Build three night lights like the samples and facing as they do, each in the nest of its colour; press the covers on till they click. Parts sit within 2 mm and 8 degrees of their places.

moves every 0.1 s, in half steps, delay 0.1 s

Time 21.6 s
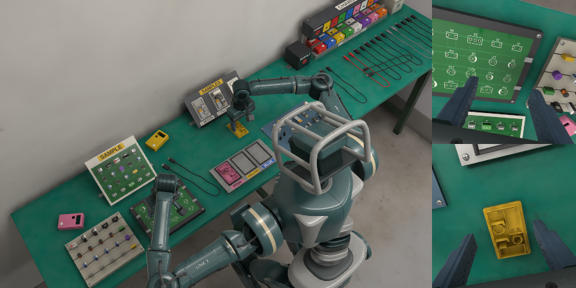C554 R517855533500600501420500439067e592803535 L442836426476596510421486440060e455805349

hold
R495506504
R490516511498500501500
R486526517
R485530520
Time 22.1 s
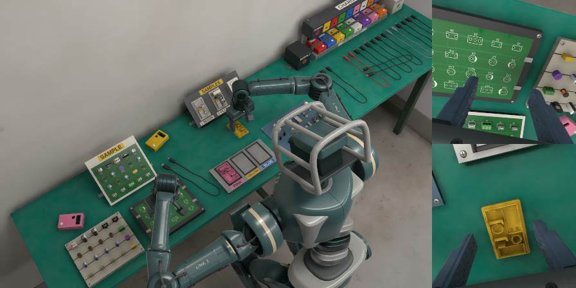C554 R516857534500600500420500440067e591804535 L442836426476596510421486440060e455805349

R488530512
R495528504
R500522500
R500518500
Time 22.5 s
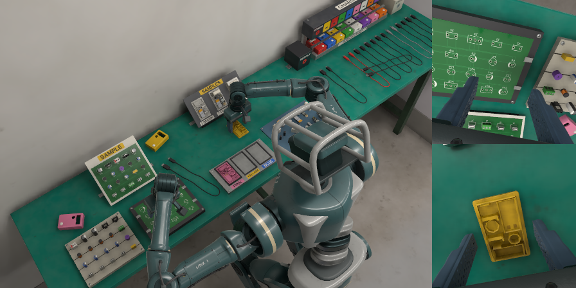C554 R514864537500600500420500439067e589807535 L442836426475596510421486440060e455805349

R500510500
R500504500
hold
hold
R500500500498500501483
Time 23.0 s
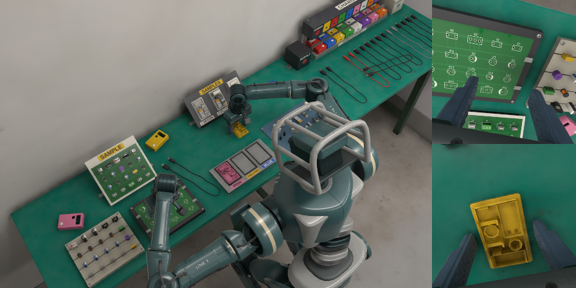C554 R514865537500600500420500440067e589808535 L442836426476596510421486440060e455805349

hold
R500500500500500500500
hold
hold
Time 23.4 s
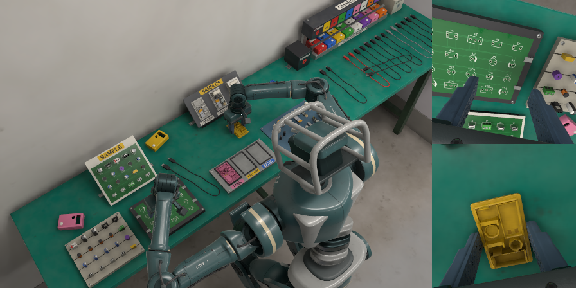C554 R514865537499600499420499440053e589808535 L442836426476596510421486440060e455805349

hold
R500486500500500500497
R500470500
R500442496
R502422484e504456498
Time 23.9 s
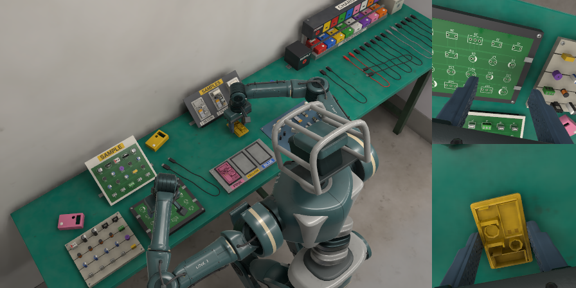C554 R514859536499600499420499439053e589806535 L442836426476596510421486440060e455805349

R503418451
R508432418
R510456391
R510480382502502499500
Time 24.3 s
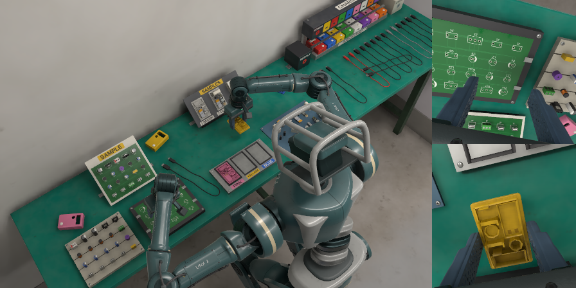C554 R515845521499600500420499439053e589798534 L442836426476596510421486440060e455806349

R512502375
R510514378
R509532396e470508491
R508546423e472510490
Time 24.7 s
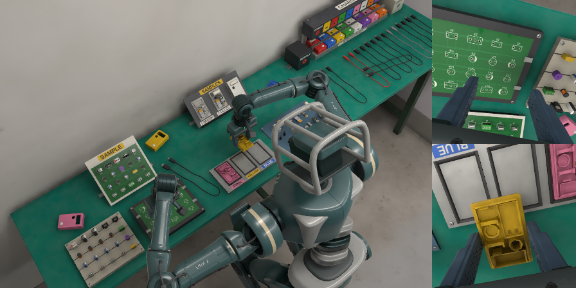C554 R517847499500600501420500440053e584798532 L442836426476596510421486440060e455805349

R504548455e480516493
R503538481
R500518496
R500508500
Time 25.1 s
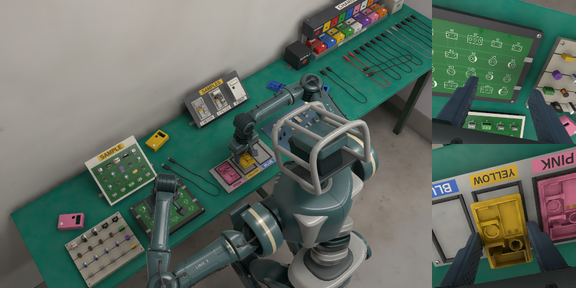C554 R518855491500600500420500440053e581801532 L442836426476596510421486440060e455805349

R498500501 L500500500
hold
R500500500
R500506500
R500512500
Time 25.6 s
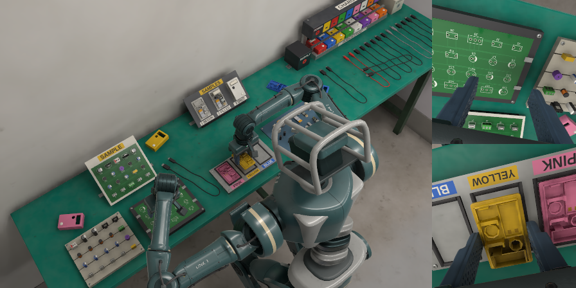C554 R518856491500600500420500440053e581801532 L442836426476596510421486440060e455805349

R500520500497500499500
R501524497
R501522497
R500516500
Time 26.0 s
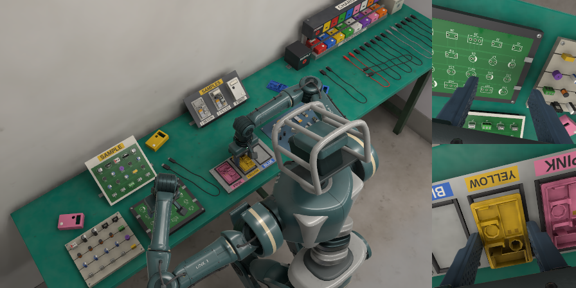C554 R518860490500600499420500440053e581804532 L442836426476596510421486440060e455805349

hold
hold
R500500500
hold
R500500500500502500507
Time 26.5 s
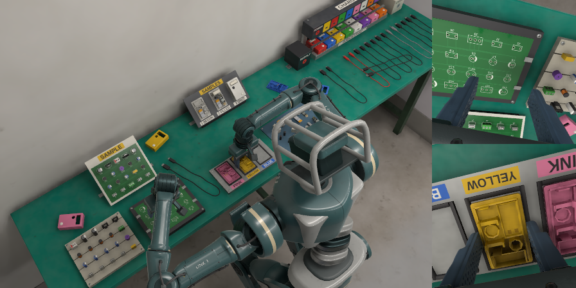C554 R518861491500600499420499440053e581804532 L442836426476596510421486440060e455805349

hold
R500500500500500500500
hold
hold
hold
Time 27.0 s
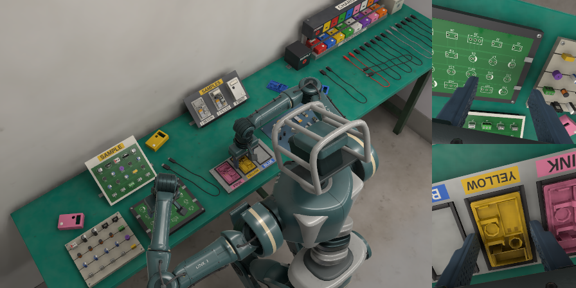C554 R518861491500600499420499441060e581804532 L442836426476596510421486440060e455805349

R500488500
R501474502
R506450508500498500500
R513432520500496500508
R533428547500492500500
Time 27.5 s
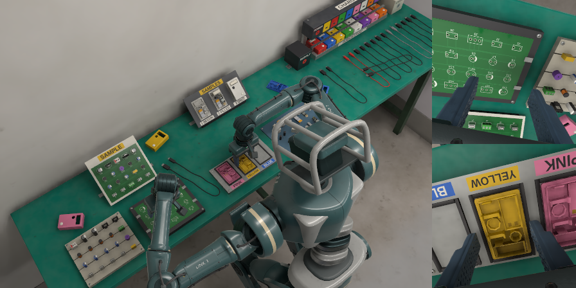C554 R519852492500600499420499439063e583800532 L442836426476596510421486440060e455805349

R552440571500490500500
R565456590500488500500
R569470594500486500500e597494517
R570482596500486500500e596498511
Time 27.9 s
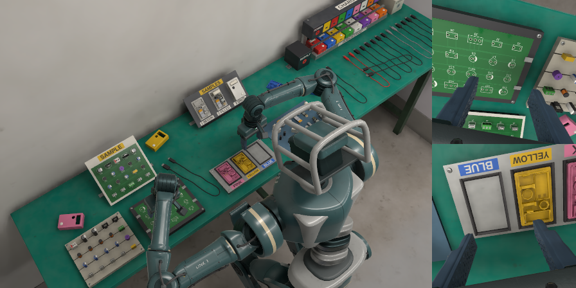C554 R532842510499600499426499433068e602797537 L442836426476596510421486440060e455805349

R570488596500486500500e591502504
R571494598502486499500e587506500
R571496598502488499500
R571500598499490498500
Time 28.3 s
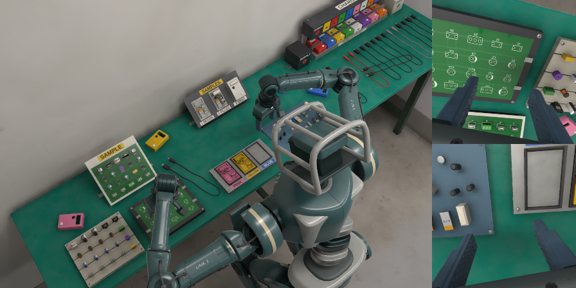C554 R544840527499600500432499427068e620798537 L442836426476596510421486440060e455805349

R570502601500490500500
R566504602500490500500
R562508604502490499500
R554514605502488499500
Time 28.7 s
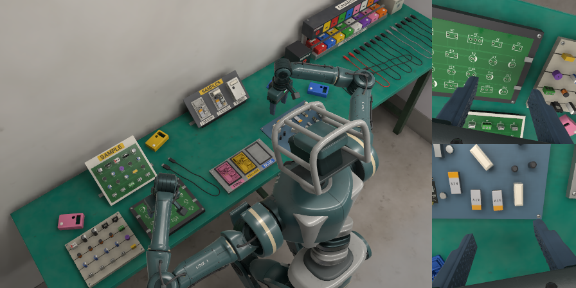C554 R559841549499600499437499422068e632801535 L442836426476596510421486440060e455805349

R548518606502488499500e514504496
R539522605500488500500e496502502
R528526601500490500500e483504505
R512532593503490501500e469508509
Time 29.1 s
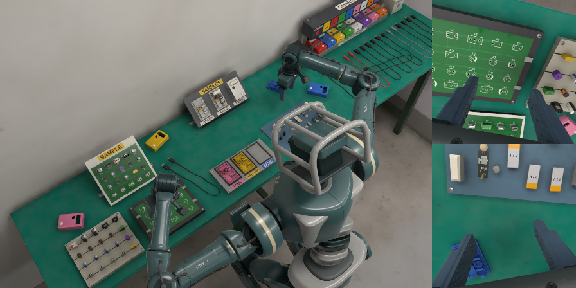C554 R569845573499600499445499417068e632802535 L442836426475596510421486440060e455805349

R501538589503492501500e456506510
R488542579502492499500e440508513
R478540570502494499500e434514509
R476532550503494501500
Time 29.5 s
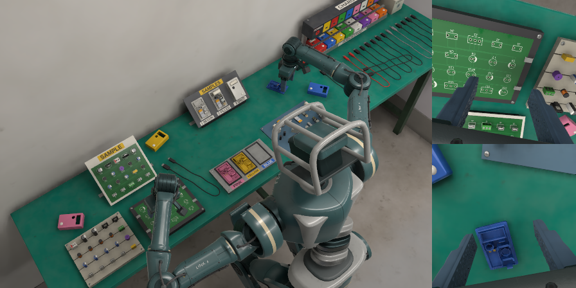C554 R568852588499600499449499414068e621804537 L442836426475596510421486440060e455805349

R482524529
R486510513
R493504503
hold
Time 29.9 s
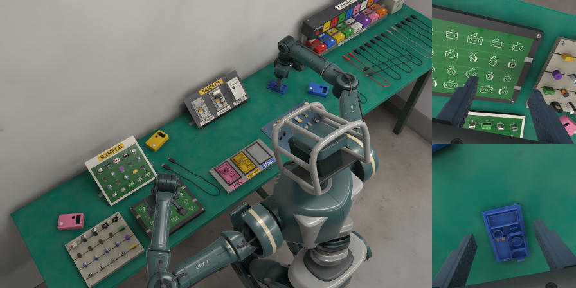C554 R565857594499600500451500413068e616806538 L442836426475596510421486440060e455806349

hold
R493506503
R486512508
R479520511
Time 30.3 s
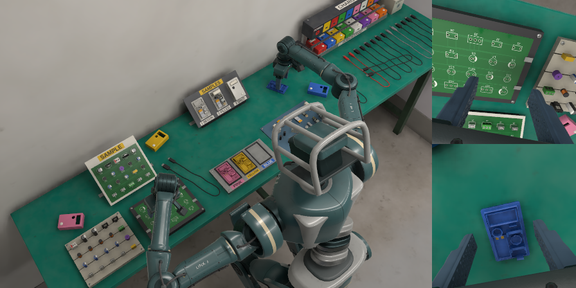C554 R564858595499600500450500413068e614806538 L442836426475596510421486440060e455806349

R475524513
R482526510
R493526505
R503522501
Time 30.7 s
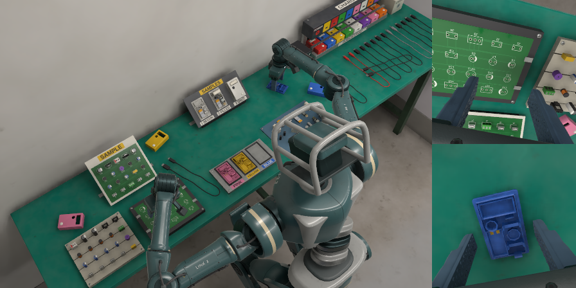C554 R561863596499600500450500413068e608809538 L442836426476596510421486440060e455806349

R500518500
R500510500
hold
hold
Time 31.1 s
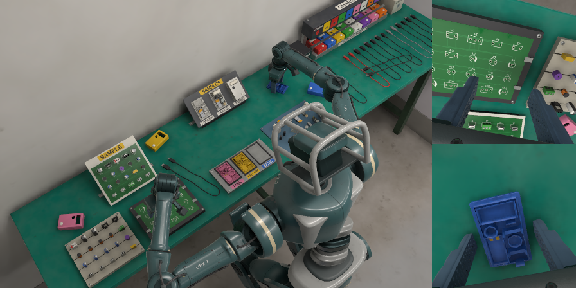C554 R561865596499600500450500413068e609810538 L442836426476596510421486440060e455806349

hold
hold
R500500500500500500483
hold
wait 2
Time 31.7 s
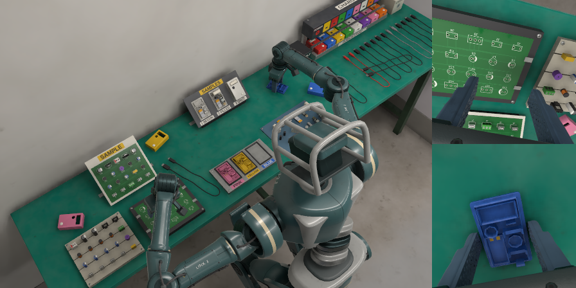C554 R561865596499600500450500413053e609810538 L442836426476596510421486440060e455806349

R500500500500500500496
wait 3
R500488500
R503474497500498500500
R512458482500486500500
R523448462500470500500
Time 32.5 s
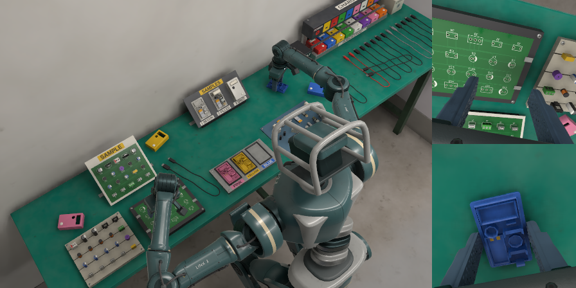C554 R562861595499600500454500411053e611808538 L442836426476596510421486440060e455806349

R531440435500452500500e584472497
R530438413497440499500e588472488
R521442397497432499500
R510454391497430499500
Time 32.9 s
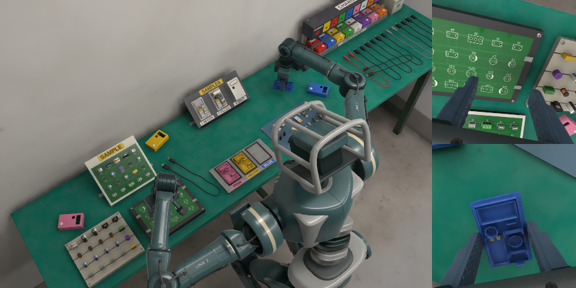C554 R567849579499600501492501400053e629803536 L442836426476597510421486440060e455805349

R494458389498426501500
R481468391497424499500
R465478389497424499500
R456484388497426499500e488488503
